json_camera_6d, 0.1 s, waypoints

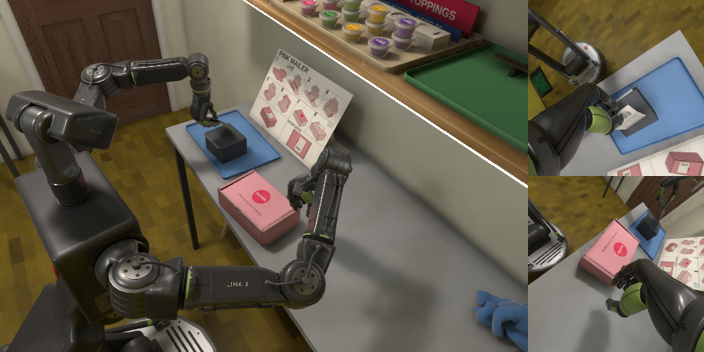R 108 93 1117, 12 80 59, -64 -39 66, 30, tips 15 25 125, 21 69 125, 4 70 126, -12 70 122, -27 72 109. L -176 -201 1401, 51 31 80, 63 -77 -11, 0, tips 16 -40 124, 21 -53 125, 4 -51 125, -13 -48 122, -28 -50 109. Base. Camera 1775, 0 -73 -68
{"right": {"position": [0.108, 0.093, 1.117], "rotation": [-0.756, 0.455, -0.470, -0.643, -0.387, 0.661], "gripper": 0.030, "thumb": [0.015, 0.025, 0.125], "index": [0.021, 0.069, 0.125], "middle": [0.004, 0.070, 0.126], "ring": [-0.012, 0.070, 0.122], "little": [-0.027, 0.072, 0.109]}, "left": {"position": [-0.176, -0.201, 1.401], "rotation": [-0.578, -0.561, 0.593, 0.633, -0.767, -0.108], "gripper": 0.000, "thumb": [0.016, -0.040, 0.124], "index": [0.021, -0.053, 0.125], "middle": [0.004, -0.051, 0.125], "ring": [-0.013, -0.048, 0.122], "little": [-0.028, -0.050, 0.109]}, "base": [0.000, 0.000, 0.000]}

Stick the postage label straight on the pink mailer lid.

{"right": {"position": [0.108, 0.094, 1.117], "rotation": [-0.756, 0.455, -0.470, -0.643, -0.387, 0.661], "gripper": 0.030, "thumb": [0.015, 0.025, 0.125], "index": [0.021, 0.069, 0.125], "middle": [0.005, 0.069, 0.125], "ring": [-0.013, 0.070, 0.122], "little": [-0.027, 0.072, 0.109]}, "left": {"position": [-0.166, -0.223, 1.380], "rotation": [-0.578, -0.560, 0.594, 0.638, -0.764, -0.100], "gripper": 0.001, "thumb": [0.016, -0.046, 0.122], "index": [0.020, -0.050, 0.124], "middle": [0.004, -0.050, 0.124], "ring": [-0.013, -0.049, 0.122], "little": [-0.028, -0.051, 0.109]}, "base": [0.000, 0.000, 0.000]}
